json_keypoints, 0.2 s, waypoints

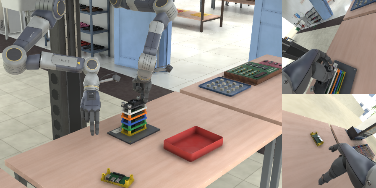R 437 -275 947, 0 0 -100, 74 -68 0, 96, tips 15 -12 123, 24 105 124, 6 106 125, -10 40 66, -22 39 60. L 401 50 960, 0 0 -100, 80 -60 0, 22, tips 15 -28 124, 23 -65 125, 6 -65 125, -10 -40 66, -21 -39 60. Base. Camera 1619 -1250 1686, -64 67 -37, 72 69 1
{"right": {"points": [436.9, -275.0, 1066.9, 394.3, -235.5, 947.0, 479.6, -314.1, 946.9], "thumb": [15.1, -12.3, 123.0], "index": [23.8, 105.4, 124.3], "middle": [6.2, 106.3, 125.3], "ring": [-9.6, 39.9, 66.2], "little": [-21.6, 38.9, 60.0]}, "left": {"points": [401.6, 50.9, 1080.4, 418.1, 37.7, 960.4, 384.4, 63.0, 960.4], "thumb": [15.2, -28.0, 124.4], "index": [23.5, -65.4, 125.3], "middle": [6.3, -64.8, 124.8], "ring": [-9.6, -39.9, 65.8], "little": [-21.3, -39.2, 59.9]}, "base": [0.0, 0.0, 0.000]}

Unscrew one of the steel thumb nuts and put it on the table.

{"right": {"points": [436.9, -274.7, 1067.0, 394.3, -235.3, 947.0, 479.7, -313.8, 947.0], "thumb": [14.9, -12.0, 123.1], "middle": [5.4, 106.3, 125.3], "ring": [-9.6, 39.9, 66.8], "little": [-21.2, 38.9, 60.3]}, "left": {"points": [401.0, 49.7, 1079.9, 409.3, 30.2, 959.9, 391.1, 68.9, 960.0], "thumb": [15.2, -28.1, 124.4], "middle": [7.0, -66.4, 125.3], "ring": [-9.6, -39.9, 65.7], "little": [-21.2, -38.6, 59.5]}, "base": [0.1, 0.0, 0.000]}
